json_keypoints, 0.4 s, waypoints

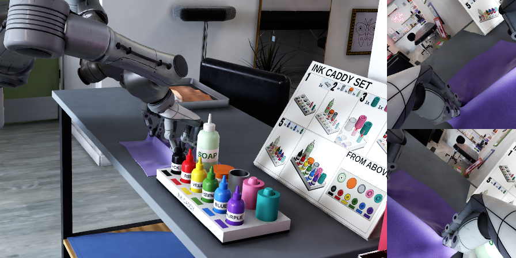R 428 -491 37, 2 0 -100, 99 -16 2, 0, tips 17 41 135, 26 51 135, 8 52 135, -12 47 60. L 469 -309 36, 2 0 -100, -97 25 -2, 0, tips 17 -42 135, 27 -54 135, 4 -51 135, -11 -46 60. Base. Camera -344 -1547 525, 58 76 -31, 81 -59 6
{"right": {"points": [424.9, -490.9, 157.5, 417.8, -489.5, 37.3, 437.6, -492.7, 37.7], "thumb": [16.9, 41.0, 135.0], "index": [26.0, 50.8, 134.5], "middle": [8.1, 52.0, 134.7], "ring": [-11.5, 47.0, 60.2]}, "left": {"points": [466.1, -308.3, 156.4, 459.1, -306.1, 36.2, 478.5, -311.2, 36.6], "thumb": [17.1, -41.9, 134.9], "index": [26.5, -53.6, 135.4], "middle": [3.9, -51.1, 135.2], "ring": [-11.4, -46.2, 60.4]}, "base": [0.0, 0.0, 0.000]}

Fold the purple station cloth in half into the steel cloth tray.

{"right": {"points": [424.0, -490.0, 168.2, 417.9, -489.5, 47.9, 437.6, -492.7, 48.6], "thumb": [19.8, 64.5, 126.0], "index": [22.3, 41.7, 130.6], "middle": [5.8, 43.1, 129.7], "ring": [-11.6, 47.1, 60.2]}, "left": {"points": [465.0, -306.9, 166.2, 459.0, -304.6, 46.0, 478.4, -309.6, 46.6], "thumb": [19.7, -64.1, 126.2], "index": [22.3, -42.9, 130.6], "middle": [5.3, -42.0, 130.0], "ring": [-11.6, -46.3, 60.3]}}
